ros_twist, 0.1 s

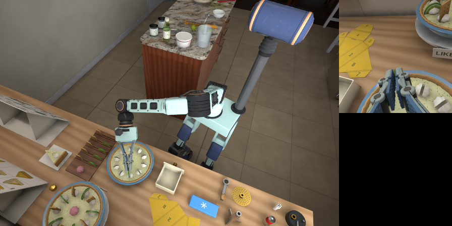R 610 -118 116, 59 53 -61, 67 -74 -1, 3. Base. Camera 806 234 979, -51 -35 -78, -60 80 3

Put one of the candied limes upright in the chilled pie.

twist: {linear: {x: -0.001, y: 0.006, z: -0.034}, angular: {x: 0.00, y: 0.00, z: 0.00}}
gripper: {position: 0.000}
cmd_vel: {linear: {x: 0.000, y: 0.000}, angular: {z: 0.00}}
